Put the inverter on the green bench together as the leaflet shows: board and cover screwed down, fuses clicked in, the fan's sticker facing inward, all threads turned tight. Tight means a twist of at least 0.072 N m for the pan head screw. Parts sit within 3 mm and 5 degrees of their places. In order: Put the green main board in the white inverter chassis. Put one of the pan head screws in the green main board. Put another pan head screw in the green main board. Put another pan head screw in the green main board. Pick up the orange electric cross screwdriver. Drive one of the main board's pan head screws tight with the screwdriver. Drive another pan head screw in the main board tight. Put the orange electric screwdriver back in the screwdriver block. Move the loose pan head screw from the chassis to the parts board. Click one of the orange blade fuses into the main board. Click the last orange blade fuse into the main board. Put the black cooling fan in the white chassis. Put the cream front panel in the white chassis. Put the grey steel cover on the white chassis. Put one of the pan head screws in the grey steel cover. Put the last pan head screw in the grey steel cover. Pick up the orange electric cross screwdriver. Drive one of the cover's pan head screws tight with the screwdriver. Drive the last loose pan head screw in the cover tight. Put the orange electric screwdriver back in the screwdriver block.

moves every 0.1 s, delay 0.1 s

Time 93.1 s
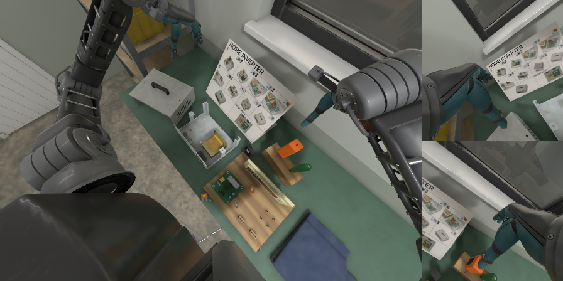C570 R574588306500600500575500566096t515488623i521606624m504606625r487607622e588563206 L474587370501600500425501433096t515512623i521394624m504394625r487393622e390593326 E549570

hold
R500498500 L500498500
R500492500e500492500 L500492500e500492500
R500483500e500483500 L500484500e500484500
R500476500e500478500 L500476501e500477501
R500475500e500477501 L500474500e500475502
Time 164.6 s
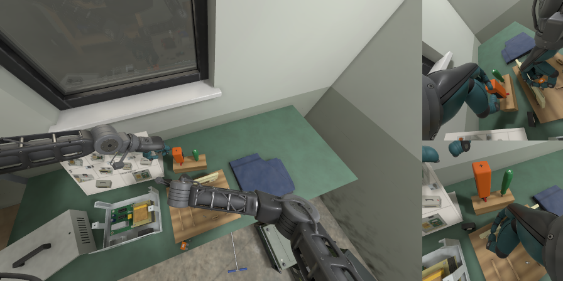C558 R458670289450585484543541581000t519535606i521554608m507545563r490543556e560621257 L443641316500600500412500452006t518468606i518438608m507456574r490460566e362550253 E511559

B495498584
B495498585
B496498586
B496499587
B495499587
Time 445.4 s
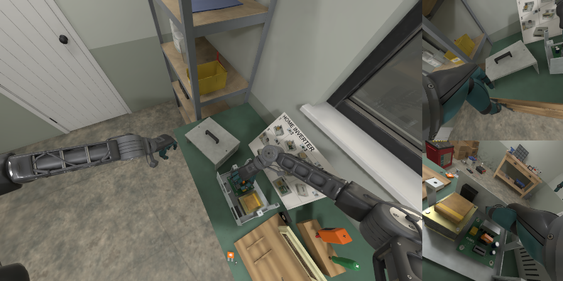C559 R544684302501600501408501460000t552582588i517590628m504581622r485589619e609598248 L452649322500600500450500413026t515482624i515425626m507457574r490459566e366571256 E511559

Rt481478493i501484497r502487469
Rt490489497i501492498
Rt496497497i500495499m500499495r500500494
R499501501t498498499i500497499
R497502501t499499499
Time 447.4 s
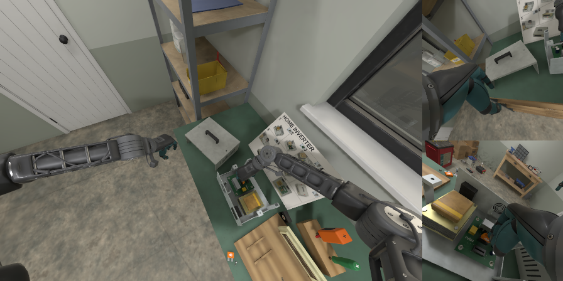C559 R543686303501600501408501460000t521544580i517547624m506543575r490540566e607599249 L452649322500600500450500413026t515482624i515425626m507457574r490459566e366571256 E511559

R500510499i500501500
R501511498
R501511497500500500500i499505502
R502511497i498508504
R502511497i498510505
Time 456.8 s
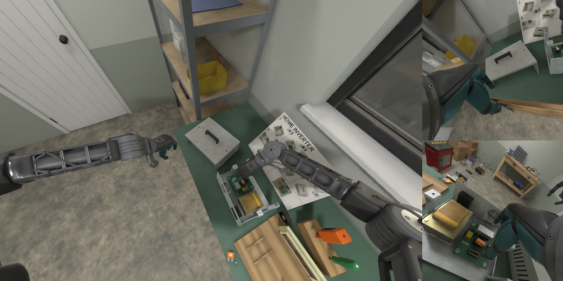C559 R543676302501600501408501460059t516499625i514602625m506543575r490540566e611596247 L452649322500600500450500413026t515482624i515425626m507457574r490459566e366571256 E511559

hold
R499499498t500509501i500495502
R496492490500502500500t500516501i500489502
R493486480501504500500i500489501
R491482467501506500500t500511500i500488500
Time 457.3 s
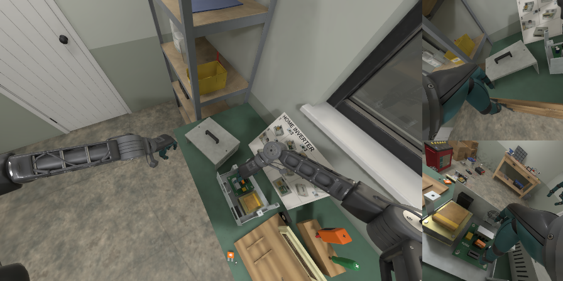C559 R542675301501600501408501461059t515498625i515600625m506543575r490540566e612596246 L452649322500600500450500413026t515482624i515425626m507457574r490459566e366571256 E511559

R489483457502507500500t500512500i500489500
R488492450502507501500t500507500i500488500e524490472
R489503447502507501500t500505500i500490500
R490508446502508501500t500503500i500496500
R490509445501508501500t500503500i500497500m500500499
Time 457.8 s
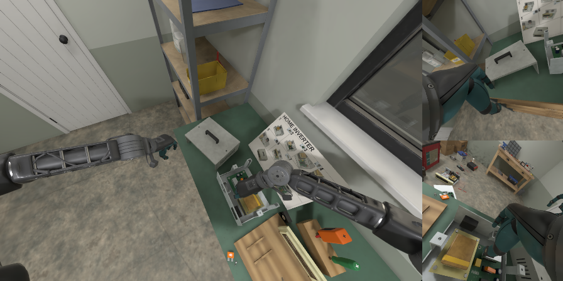C559 R537669278501600504404502473035t515512624i515581626m506543575r490540566e624591233 L452649322500600500450500413026t515482624i515425626m507457574r490459566e366571256 E511559

R490509445501507501500t501513498i501488498m500500497r500500498
R490510446502507500500t500503500i500495500m500500499r500500499e511501474
R490510445502508500500t500498500i499503500m500500501r501500500
R490509446502508501500r500500501
R490509446502507501500r500500501
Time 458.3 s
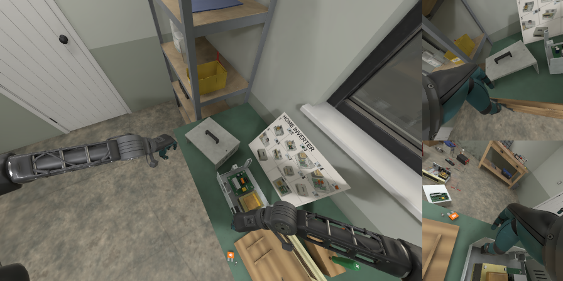C559 R533675249501600508401502487026t515519624i516575625m506543573r490540565e631592218 L452649322500600500450500413026t515482624i515425626m507457574r490459566e366571256 E511559

R490509447502507501500i500501500
R490513452502508501500
R492520459502508500500
R495533473502507500500
R498543487502507500500
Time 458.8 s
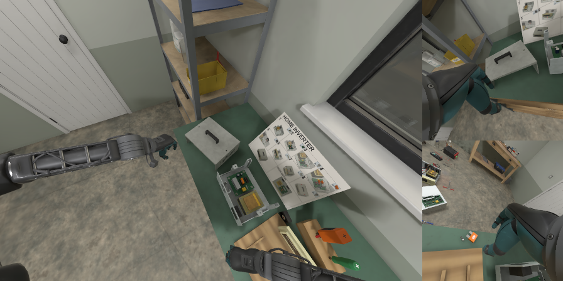C559 R528682222501599511400501502031t515515624i515579625m506543574r490540566e633599202 L452649322500600500450500413026t515482624i515425626m507457574r490459566e366571256 E511559

R499541496502506500500
R499532499502505500500
R500518500
hold
R501501501
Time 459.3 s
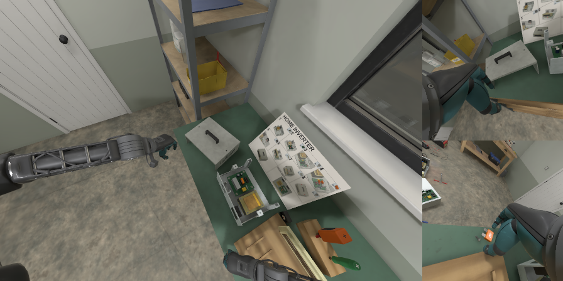C559 R527699219502599513401500511031t515515624i515579625m506543574r490540566e629609197 L452649322500600500450500413026t515482624i515425626m507457574r490459566e366571256 E511559

hold
R500500500
hold
hold
Rt500505500i500495500
R498501500t501510499i501490499m500500499r500500499
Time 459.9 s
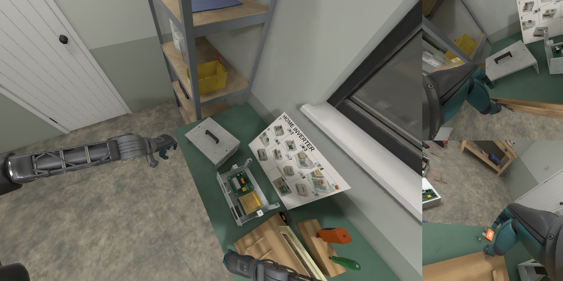C559 R528699219502599514401500511031t515515624i515578625m506543574r490540566e629609197 L452649322500600500450500413026t515482624i515425626m507457574r490459566e366571256 E511559

R496503501t500504500i500496500m501500500r500501500
R495504501500499500500t501512498i501489498m500500499r500500499
R496504501t499498501i499502501m500500501r500500501
R496504501
R496504501
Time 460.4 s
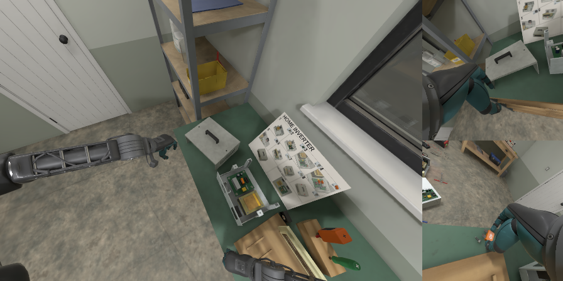C559 R526701219502599514401500510018t515524624i515570625m506543574r490540566e628611198 L452649322500600500450500413026t515482624i515425626m507457574r490459566e366571256 E511559

R498504501t500497500i500502500
R500504500
R500504500
R500504500
R500504500
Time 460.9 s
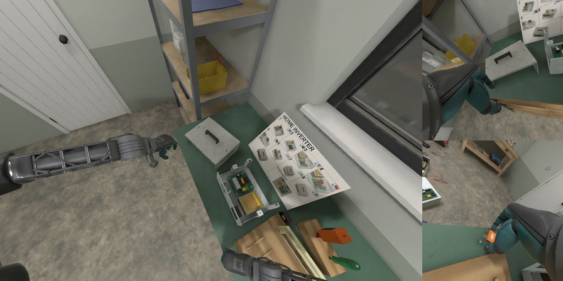C559 R525703220502599514401500510024t515520624i515574626m506543575r490540566e626613199 L452649322500600500450500413026t515482624i515425626m507457574r490459566e366571256 E511559

R500504500
R500500500
hold
hold
hold
hold
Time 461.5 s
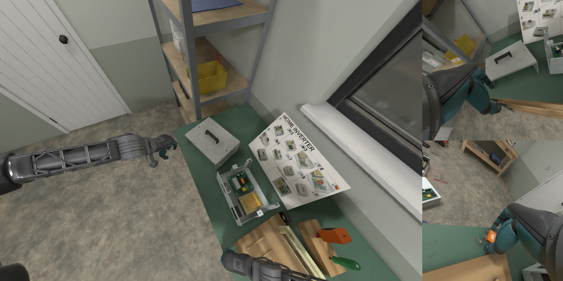C559 R525703220502599514401500510024t515520624i515574626m506543575r490540567e626613199 L452649322500600500450500413026t515482624i515425626m507457574r490459566e366571256 E511559

hold
Rt500505500i500494500
hold
Rt500505500i500494500
R501501500t500504500i500493499
Rt500504500i500493499
Rt500504500i500493500
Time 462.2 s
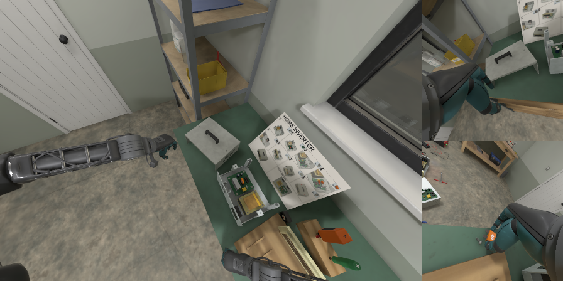C559 R525703220502599514401500510015t515526624i515568626m506543575r490540567e626613199 L452649322500600500450500413026t515482624i515425626m507457574r490459566e366571256 E511559

Rt500502499i500497499r500500499
Rt501508498i502491498m500500498r500500498
Rt501515496i502485495m500500497r500500497
Rt501517495i502484495m500500497r500500497
Ri502483495m500500497r500500497
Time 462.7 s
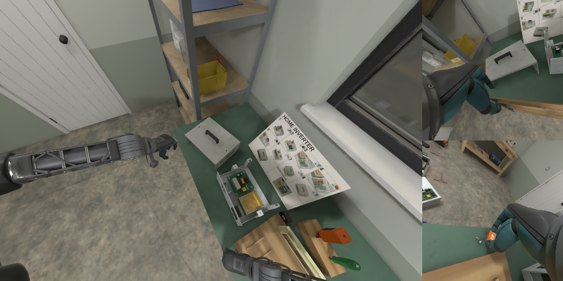C559 R525703220502599514401500510013t515527624i515566625m506543572r490540564e626613199 L452649322500600500450500413026t515482624i515425626m507457574r490459566e366571256 E511559

Rm500500497r500500497
Rm500500497r500500497
Rm500500497r500500497
hold
R500499500m500500497r500501497
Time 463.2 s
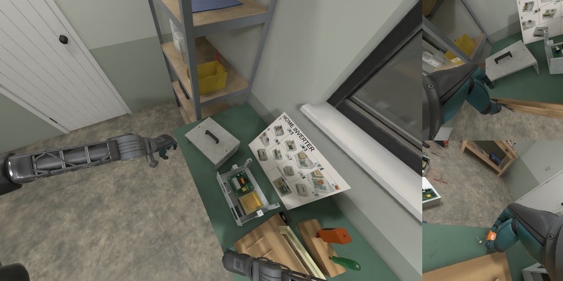C559 R525703220502599514401500510012t515528624i515566625m506544568r490540559e626613199 L452649322500600500450500413026t515482624i515425626m507457574r490459566e366571256 E511559

R500495500
R500491500m500500497
R500488500r500501499
R500487500
R500487500m500501499r500501499
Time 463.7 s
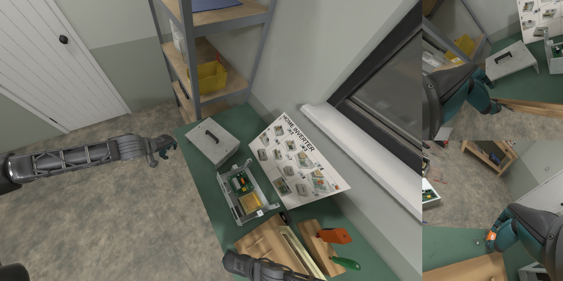C559 R525699220502599514401500510012t515528624i515566625m507544564r490542557e627611199 L452649322500600500450500413026t515482624i515425626m507457574r490459566e366571256 E511559

R500490500
R500495500
hold
hold
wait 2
B500500498
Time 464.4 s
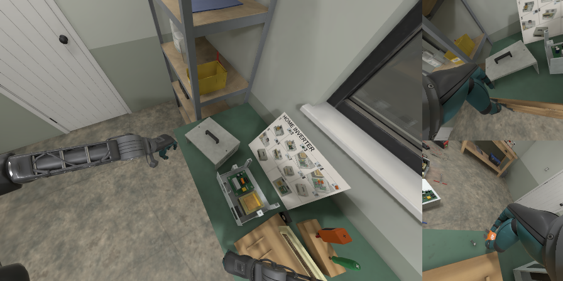C559 R525696220502599514401500510013t515528624i515566625m507545563r490543556e628610198 L452649322500600500450500413026t515482624i515425626m507457574r490459566e366571256 E511559

B500500491
B500500480
R501500500 B500500470
B500500460
B500500451
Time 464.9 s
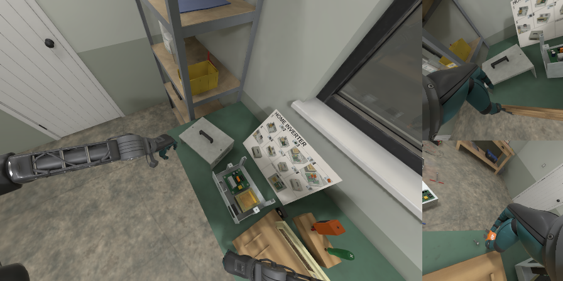C559 R526695221502599514401500514013t515528624i515566625m507545563r490543556e629608199 L457647326500600500447500415026t515482624i515425626m507457574r490459566e368570261 E511559

B500500443
B500500436
B500500430
B500500425
B500500421
